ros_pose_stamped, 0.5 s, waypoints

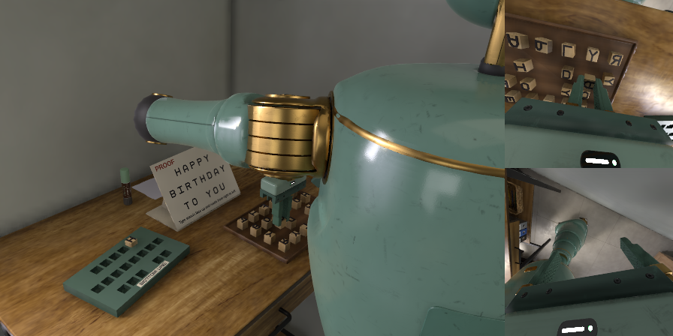R 273 -309 317, 0 0 -100, 0 -100 0, 110. L 375 232 53, 1 0 -100, -77 63 -1, 19. Base. Camera -517 249 643, 89 6 -46, 8 -100 3
right_pose: {position: {x: 0.2727, y: -0.3094, z: 0.3167}, orientation: {x: 1.000, y: -0.001, z: 0.001, w: 0.000}}
right_gripper: {position: 0.1100}
left_pose: {position: {x: 0.3753, y: 0.2320, z: 0.0526}, orientation: {x: -0.429, y: 0.903, z: -0.001, w: 0.005}}
left_gripper: {position: 0.0188}
base: {forward: 0.0000, left: 0.0000, turn_left: 0.000}

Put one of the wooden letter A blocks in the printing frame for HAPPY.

right_pose: {position: {x: 0.2724, y: -0.3092, z: 0.3168}, orientation: {x: 1.000, y: -0.001, z: 0.001, w: 0.000}}
left_pose: {position: {x: 0.3424, y: 0.3242, z: 0.0878}, orientation: {x: -0.632, y: 0.775, z: 0.000, w: 0.002}}
left_gripper: {position: 0.0000}
